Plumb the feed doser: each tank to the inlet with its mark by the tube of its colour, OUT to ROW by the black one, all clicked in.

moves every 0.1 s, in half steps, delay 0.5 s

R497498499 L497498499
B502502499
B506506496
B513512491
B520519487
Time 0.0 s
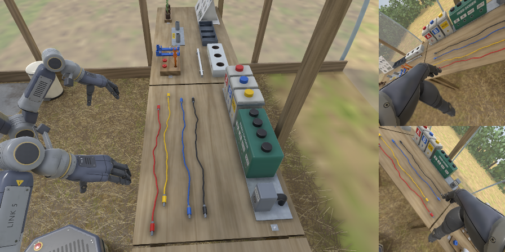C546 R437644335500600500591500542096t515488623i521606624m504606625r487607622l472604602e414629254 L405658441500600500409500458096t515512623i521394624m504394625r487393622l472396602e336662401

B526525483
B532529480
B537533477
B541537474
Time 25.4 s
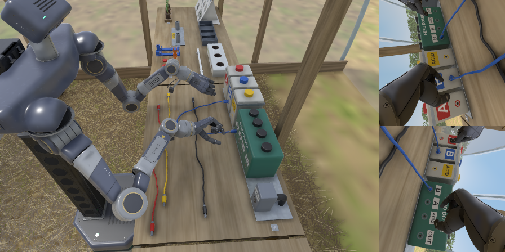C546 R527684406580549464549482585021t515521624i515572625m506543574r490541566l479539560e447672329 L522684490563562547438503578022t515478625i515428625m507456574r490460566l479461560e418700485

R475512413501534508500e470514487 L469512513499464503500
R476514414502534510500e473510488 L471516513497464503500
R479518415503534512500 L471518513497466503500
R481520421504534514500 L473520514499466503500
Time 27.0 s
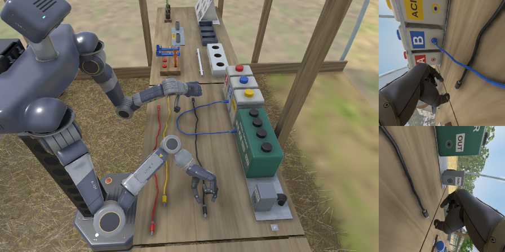C546 R511698347506568427600500509021t515521624i515572625m506543574r490541566l479539560e432682325 L501698500497568573400500496022t515478625i515428625m507456574r490460566l479461560e413702477

hold
hold
R499498503 L496500502
hold
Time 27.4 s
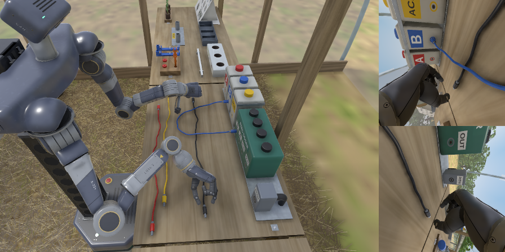C546 R511699347506568427600500508021t515521624i515572625m506543574r490541566l479539560e432682325 L501699500497568573400500495022t515478625i515428625m507456574r490460566l479461560e413702477

R499498503
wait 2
R496518495500502500500t500503500i500497500 L498518501t500495500i500504500
R494536492500504500500i500496500 L500536500i500505500
R495540489500504500500t500503500 L500540500t500495500i500505500
R496534491t500503500i500496500 L498534501t500495500i500505500
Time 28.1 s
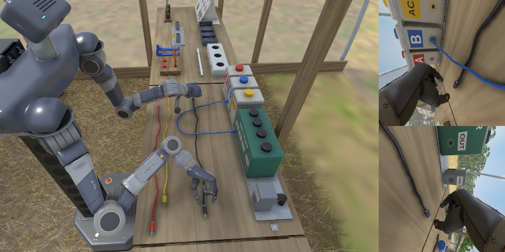C546 R511699347506568427600500509021t515521624i515572625m506543574r490541566l479539560e432682325 L501699500497568573400500495022t515478625i515428625m507456574r490460566l479461560e413702477

R496524495500502500500i500496500 L498524501t500495500i500505500
R497516499t500503500 L498514501t500495500i500505500
Rt500503500i500496500 L498508501t500495500i500506500
R498500501i500496500 Lt500495500i501506500
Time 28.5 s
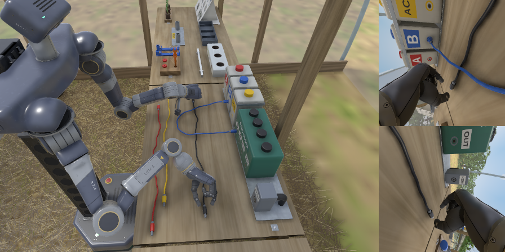C546 R510704346505568427600500507018t515524624i516569625m506543574r490541566l479539560e429684326 L501704500496568573400500495016t515474625i515432626m507456574r490460566l479461560e410703476

Rt500503500i500496500 Lt500495500i501506500
Ri500496500 Lt501496498i501505498l500500499
Rt499503500i500496500 Lt501489496i502511496m500500498r500500497l500500498
Rt499503500i500496500 Lt502483494i503517493m500500497l500500497
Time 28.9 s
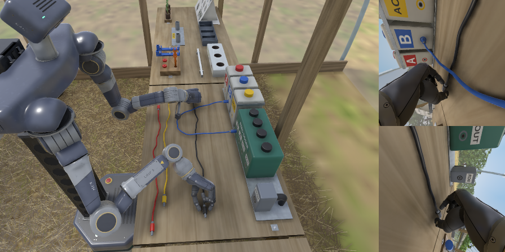C546 R510709345504568427600500506013t515526624i516565625m506543574r490541566l479539560e427686326 L501709500497568573400500495007t515469625i515437626m507456574r490460566l479461560e408704476

Rt499503500i500495500 Lt501482494r500500497
Rt501500500i500499499 Li502517494m500500497r500500497l501500498
Rt501506498i501493497m500500499r500500499l500500499 L496498500m500500497r500500497l501499498
R498490501t501513496i502487495m500500497r500500497l500500497 L478490499t502483494m500500497r500500497l501499498
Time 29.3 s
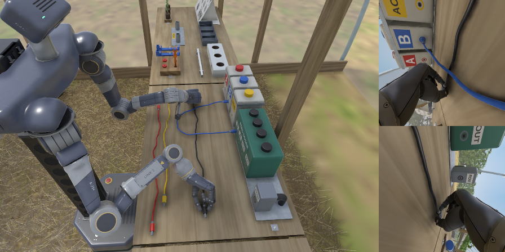C546 R510709345504568427600500506008t516529624i516561625m506543574r490541566l479539560e427686326 L501709500497568573400500495004t515467625i516440626m507456574r490460566l479461559e408704476

R498478501t502517495i503485495l501500497 L455480497m500500497r500500497l500500498
R496470502t501516495m500500497r500500497 L430472493m500500497l500500498
R496468502t502516495i503485494m500500497r500500497l501501498e515486494 L408468489m500500497r500499497l500500498
R498470501m500500497l501500498 L400468486
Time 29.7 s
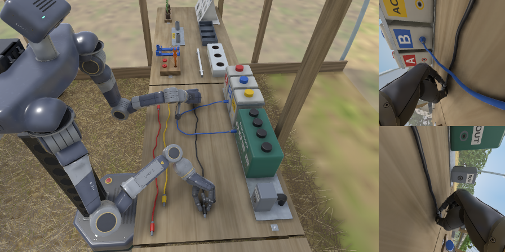C546 R510709345504568427600500506006t515530624i516558625m506543574r490541566l479539559e427686326 L501709500497568573400500495003t515466624i516441625m507456570r490460562l479460556e407704476

R502470499t502510497i501489496m500500497r500500497l500500498 L401470482501502502500m500500497l500499498
R500470500499492498500t501506499i499494498m500500497l500500498 L408472479503508501500
R501470502498482496500m500500497r500501497l500500498 L423472477504516498500m500499498r499499499
R502468499498474496500m500500497l500501498 L446470475503526497500
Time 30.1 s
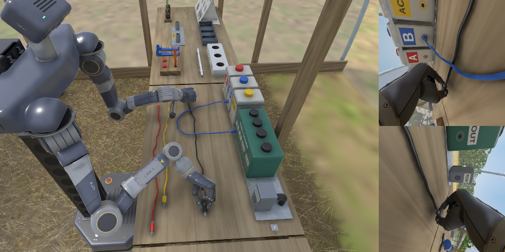C546 R510704345504568427600500506003t515532624i517557625m506543570r490541562l479539556e429684326 L490705499497568573400501495003t515466624i516441626m507456567r491460559l479460554e397705474

R502466499498468496500t502507498m500501498 L471466478503532497500
R504462500498464494500 L499462477503534497500r500499499l500499499
R507460501498464494500m500501499r500501499l500501499e470478461 L521460473502534495500
R511462500498464496500t501508498i501493498 L540460472502536495500
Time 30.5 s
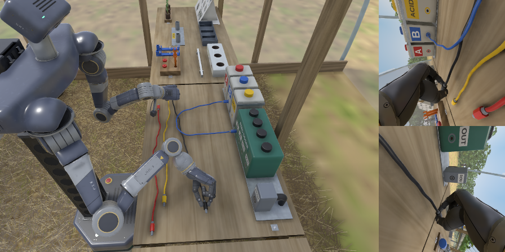C546 R511698345508568427599499510004t515531624i516557625m506544567r490541559l479540554e430682323 L470698494501568574400501500003t515466624i516441626m507456564r491459557l479459552e378704472

R513462499498464496500 L555462470503536497500
R514462498500464496500t501510497i502491497m500500499r499501499 L567464464501536497500
R515466500501464497500t501511497i502489496 L576468459499536498500
R518474501501464497500t501513496i502488495 L580474453499534498500
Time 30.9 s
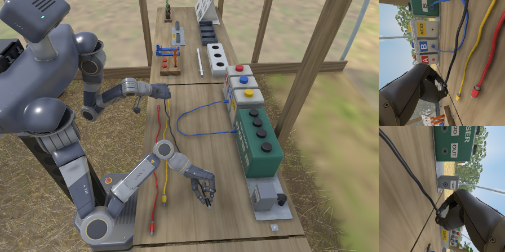C546 R513690345528566430594496534005t516531624i516557625m506544564r490541557l478541552e423679316 L467690488521566572403504525003t515466624i516441626m507455563r490458556l478458551e373703472

R522480499501466497500t501514496i502486495 L580480448499532498500
R522486499500468500500t501516495i502485494 L578486443499532498500
R520492500500468500500t501514496i502487495e494450470 L573492438499532498500
R518498501501470502500t502515495i503486494 L568500431498532501500
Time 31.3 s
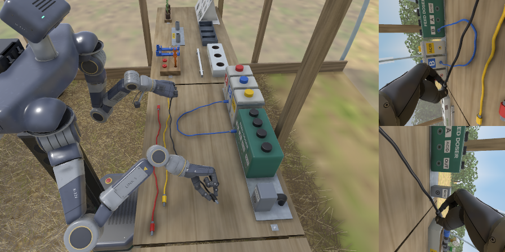C546 R517682345548564440581494558005t516532624i516558625m506545563r490543556l478541551e418672309 L481682480541564565414505550003t515466624i516441626m507455563r490458556l478458551e391705473

R517502499501472502500t502516495i503485494 L563502425498530501500e559484510
R516506502501472502500 L554506418498528501500
R512508502502472504500t502513496i501487495 L548510414499528503500
R507510501502474504500t501508498i500493498 L539514409499526503500
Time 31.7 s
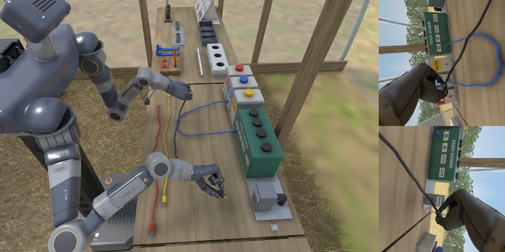C546 R522678346562564454563494577004t515532624i516557625m506545563r489543556l478541551e415663302 L499678468556564553428506570003t515466624i516441626m507455563r490458556l478458551e409703475

R504512500499474503500t501506498i500494498 L532514408499524503500
R503514503499476503500 L526516404499524503500
R503516503499476503500 L522518404501524502500
R503518503499476503500 L518520405502524504500
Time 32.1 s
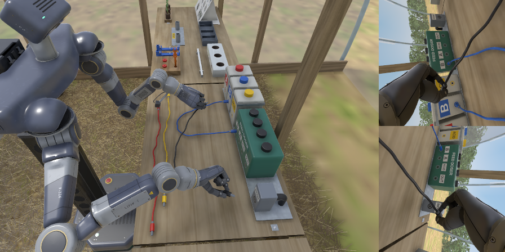C546 R527680346569565469545495589004t515532624i517557625m506545563r489543556l478541551e416653298 L514679450566565539445505584003t515466624i516441626m507455563r490458556l478458551e421699476

R503520503499476503500 L515520404500522504500
R505522502497476503500e521516513 L518522405499522503500
R510524502497476503500 L519526407501524502500
R516528502497476503500 L524530409502526504500
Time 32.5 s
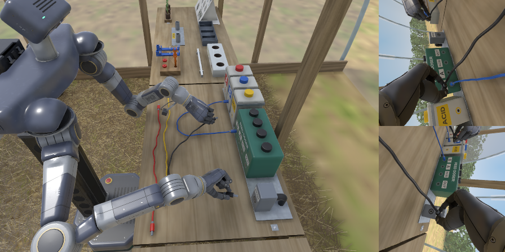C546 R529683346572567482528496596005t515531624i516558625m506545563r489543556l478541551e417653298 L522683429570567526462504592003t515466624i516441626m507455563r490458556l478458551e430695473

R523532503497476503500 L529534416502524504500
R528532505497482503500 L534534431501518502500
R530528504498490501500 L534530446499510503500
R524520505498496501500 L525522467498504501500
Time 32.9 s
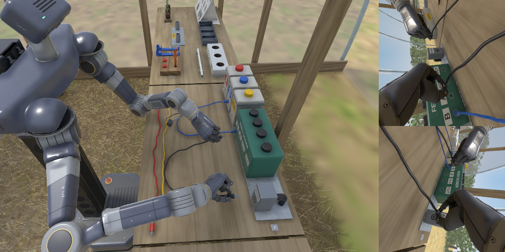C546 R530688347573568494510498599005t515531624i516558625m506545563r489543556l478541551e420657301 L526688407572568515478502598003t515466624i516441626m507455563r490458556l478458551e437690467

R517512504 L517514484499502498500
R508506503 L508506494
R503502501 L504502498
R500500500
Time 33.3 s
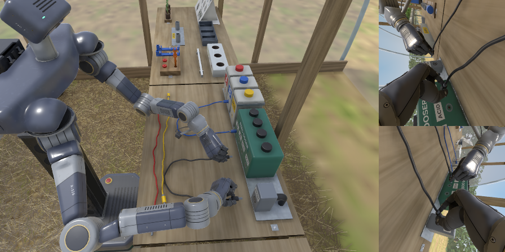C546 R536695347571570504495499600005t515531624i516558625m506545563r489543556l478541551e429660306 L534696389571570505493499600003t515466624i516441626m507455563r490458556l478458551e445682460

hold
hold
hold
hold
